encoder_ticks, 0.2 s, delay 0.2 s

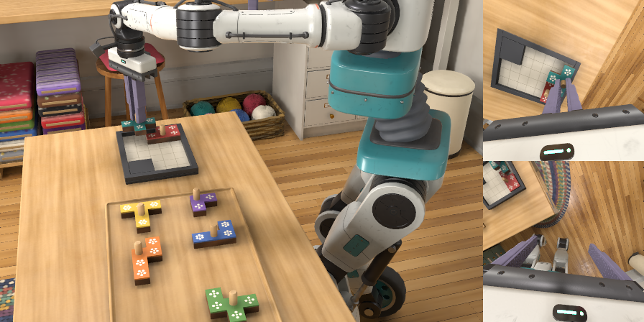R joints 118 33 -89 111 -62 96 -100, 358 -105 291, 0 0 -100, 0 -100 0, 128. L joints 91 24 -103 62 97 -80 102, 585 185 69, -1 0 -100, 90 -43 -1, 13. Torso joints 336. Base. Camera -88 1368 767, 27 -80 -53, -95 -32 0
3388,2426,1037,3317,1339,3144,910,128,3083,2321,877,2759,3150,1141,3212,13,336,0,0,2048

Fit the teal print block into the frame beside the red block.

3388,2427,1037,3317,1339,3144,910,128,3074,2320,877,2756,3143,1150,3209,0,336,0,0,2048
